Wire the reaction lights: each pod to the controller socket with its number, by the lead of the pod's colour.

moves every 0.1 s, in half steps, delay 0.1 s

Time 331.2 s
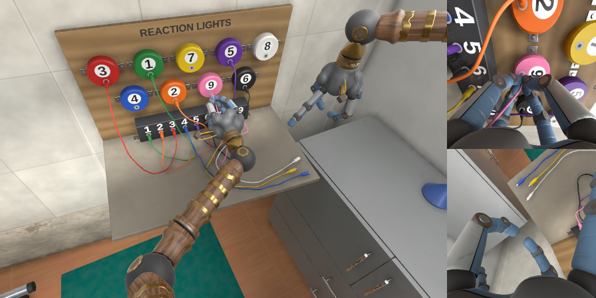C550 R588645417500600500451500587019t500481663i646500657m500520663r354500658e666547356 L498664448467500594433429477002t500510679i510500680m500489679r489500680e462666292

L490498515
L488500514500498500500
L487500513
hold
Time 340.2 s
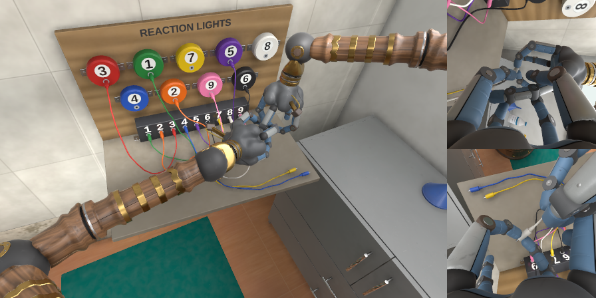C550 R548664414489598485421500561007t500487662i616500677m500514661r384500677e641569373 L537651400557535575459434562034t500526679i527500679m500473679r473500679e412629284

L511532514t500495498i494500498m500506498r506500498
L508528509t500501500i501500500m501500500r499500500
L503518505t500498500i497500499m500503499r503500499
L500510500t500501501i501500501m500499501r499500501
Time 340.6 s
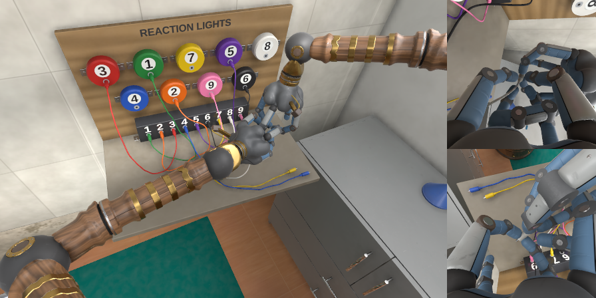C550 R547663413489598485421500561007t500487662i616500677m500514661r384500677e641569373 L542659406557534575458434562026t500523677i523500677m500478677r477500677e417633287

L499504498t500499500i499500500m500501500r501500500
Lt500497499i494500498m500506498r506500498
Lt500500501i501500500m499500500r499500500
Lt500497499i497500499m500503499r503500499
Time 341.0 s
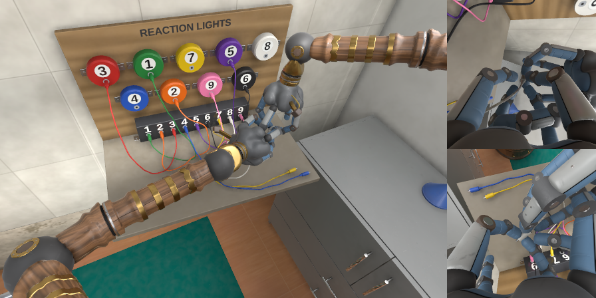C550 R547663413489598485421500561007t500487662i616500677m500514661r384500677e641569373 L542660406557534575458434562024t500523678i522500677m500479678r478500677e418634287

Lt500498501i499500502m500501502r501500502
Lt500496501i499500502r501500502
Lt500497501i498500501m500502501r502500501
Lt500495500i496500500m500505500r504500500
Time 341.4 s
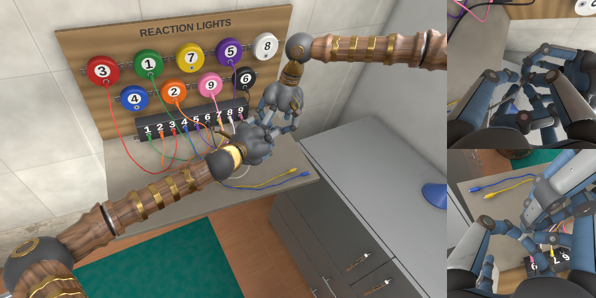C550 R547663413489598485421500561007t500487662i616500677m500514661r384500677e641569373 L542660406557534575458434562020t500520679i520500679m500481679r480500679e418634287

Lt500494500i495500500m500505500r505500500
Lt500495500i495500500m500505500r505500500
Lt500495500i495500500m500505500r505500500
Lt500494500i495500500m500506500r505500500
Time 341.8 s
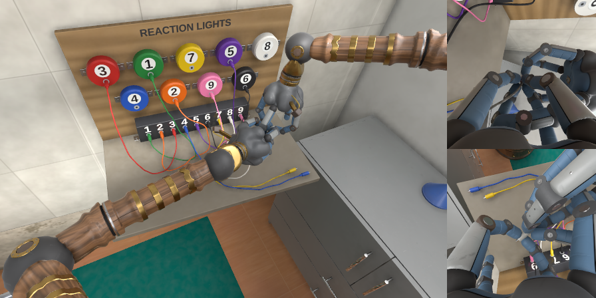C550 R547663413489598485421500561007t500487662i616500677m500514661r384500677e641569373 L542660406557534575458434562007t500513679i515500679m500486679r485500679e418634287

Lt500500499i495500500m500506500r505500500
Li494500499m500501499r506500499
Li493500499r507500499
Lt500497499i497500498m500505498r503500498
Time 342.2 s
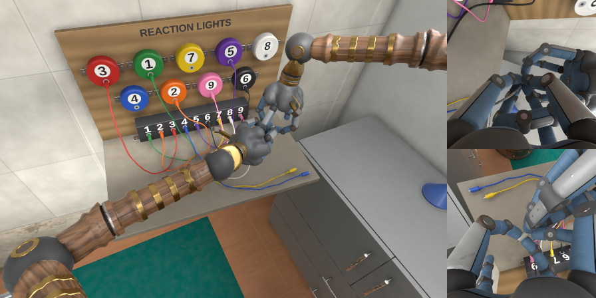C550 R548663413489598485421500561007t500487662i616500677m499514661r384500677e641569373 L542660406557534575458434562005t500513679i512500680m500489680r488500680e418634287

Lt500494498i493500495m500510496r508500495
Lt500491496i488500492m500514493r512500492
Lt500491495i486500492m500515492r514500492
hold
L500502500
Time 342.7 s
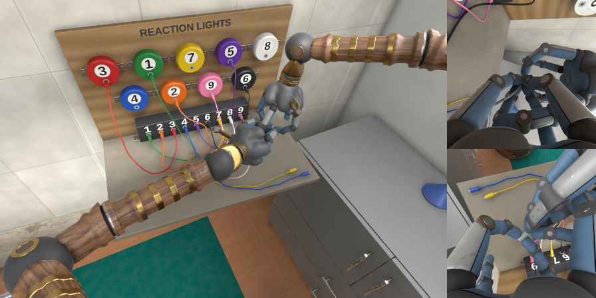C550 R547664413489598485421500561007t500487662i616500677m499514661r384500677e641569373 L542660406557534575458434562002t500511679i511500679m500490680r489500679e418634287

hold
hold
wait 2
Rt500503498m501495497
Rt500501500m500499500
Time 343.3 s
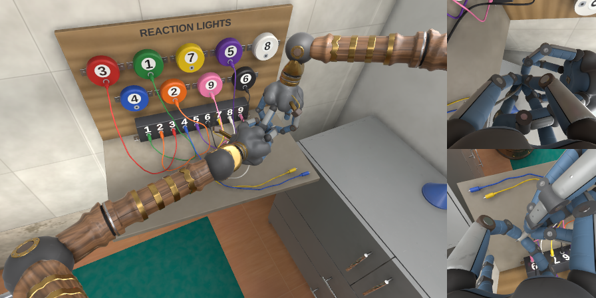C550 R548664413489598485421500561007t500487662i616500677m499514661r384500677e641569373 L542660406557534575458434562002t500511679i511501679m500490680r490501679e418634287

Rt500499500m500501500
Rt500498499m500501499
Rt500497499m500502499
Rm500503499
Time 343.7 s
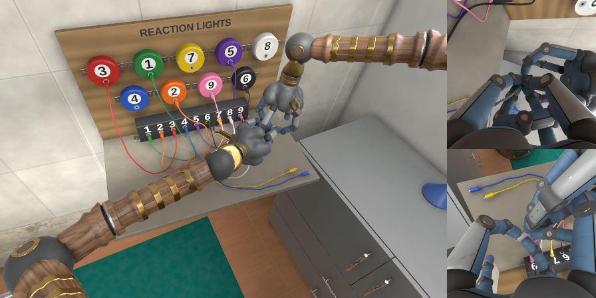C550 R547663413489598485421500561010t500485662i616500677m499515662r384500677e641569373 L542660407557534575458434562002t500511679i511501679m500490680r490501679e418634288

Rt500498500
Rt500498501i511500494m501502501r489500494
R501498502t500498501i517500491m501502501r483500491
R506494506t500498501i517500490r483500490
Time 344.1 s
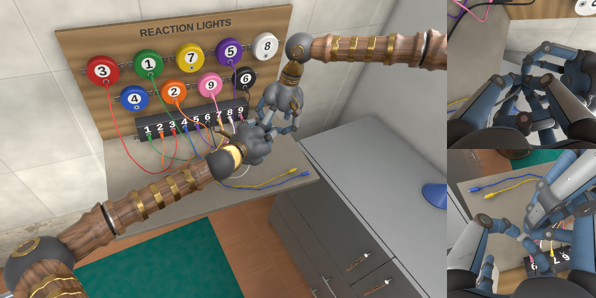C550 R547663413489598485421500561015t500483662i618500676m499518661r382500676e641569373 L542660407557534575458434562002t500512679i511501679m500490680r490501679e418634288

R515484517i516500490m501501501r484500489
R523468531i513500490r486500489
R532448539i510500492e523486491
R538434540i505500496r493500495e523472488
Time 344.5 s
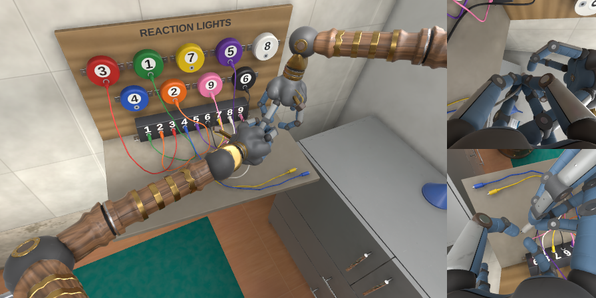C550 R551660418488598485421500561019t500481663i641500662m500519662r361500663e642568373 L542660407557534575458434562002t500512679i511501679m500490680r490501679e418634288

R548434530502502499500
R562452510501506497500i505500496
R578474491501510495500e571480467 L501496502501498502500e525508522
R591490474503514493500e583482460 L505490509499492503500
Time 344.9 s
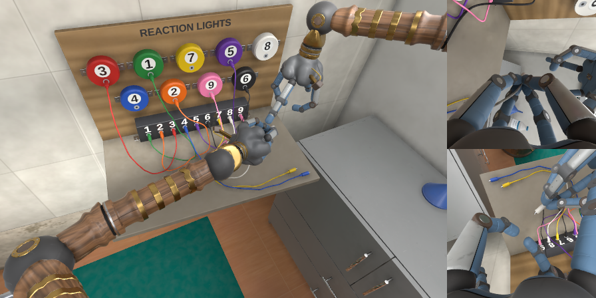C550 R562647424489598486422500562019t500481663i645500658m500519663r354500657e648561369 L542660407557534575458434562002t500512679i511501679m500490680r490501679e418634288

R599496467505514492500i501500499e593482449 L514480520498484501500
R600500464506514494500e589486447 L522468533499476503500
R600500464503516493500e586484442 L526462543499468503500
R599500462503516493500e581488440 L527458549501464502500
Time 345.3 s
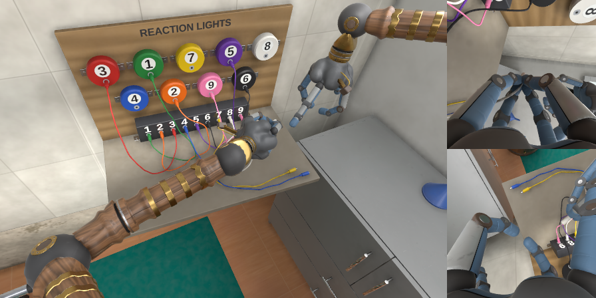C550 R583645419492599491429501570019t500481663i644500659m500519663r354500658e665555359 L545656412548536580453434558002t500512679i511501679m500490680r490501679e425639292

R597500463503514493500e579486434 L528456551505462501500
R597500463504514495500e576490432 L527454549509462499500
R598500465504516495500e572492429 L529456548511462498500
R600500464503516493500e568492427 L530454550512462497500
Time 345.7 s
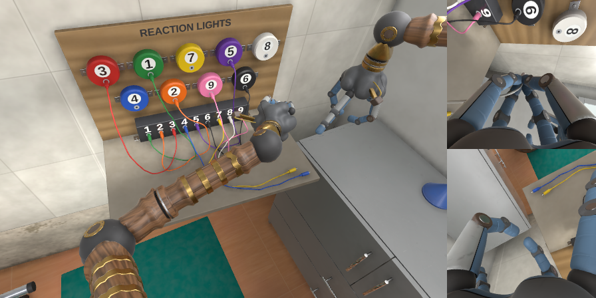C550 R603645412495600494437501577019t500481663i644500659m500519663r354500658e681549346 L550648422528535589442432545002t500512679i511501679m500490680r490501679e444645303

R595500464503514493500e562494428 L527458549517464497500
R589500466504514495500e558498429 L521464550520466498500
R570500472504512495500e546500440 L511472554520466498500
R543500482 L497484558519466500500
